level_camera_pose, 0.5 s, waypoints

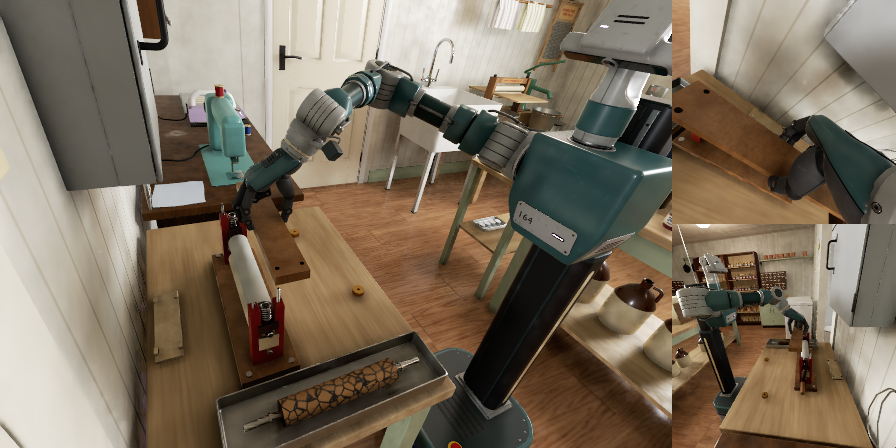R -98 364 555, 0 100 0, -91 0 -40, 52, tips 15 14 124, 23 81 126, 6 81 125, -10 43 56, -22 42 51. Base. Camera 1339, 6 55 84, 99 -10 0
R476591389500600500409500460052t500500500i500500500m500500500r500500500l500500500 B500500500

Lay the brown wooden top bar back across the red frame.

R466595384499600500409499459037t502531493i499483497m499485497r499500500l501499500
